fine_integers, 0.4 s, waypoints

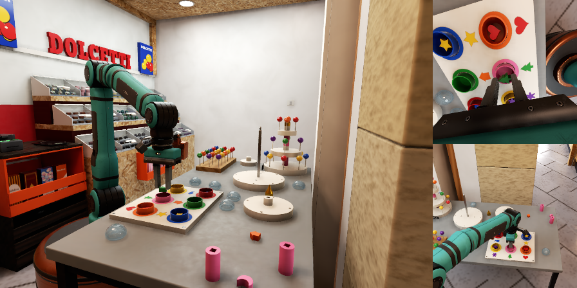R 584 -62 846, 0 0 -100, -94 -35 0, 27. Camera 1221 -545 1101, -64 75 -15, 76 65 1
58407,-6227,84604,25802,-17894,13,2727

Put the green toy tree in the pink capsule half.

58339,-6236,83586,25840,-17846,-11,2460
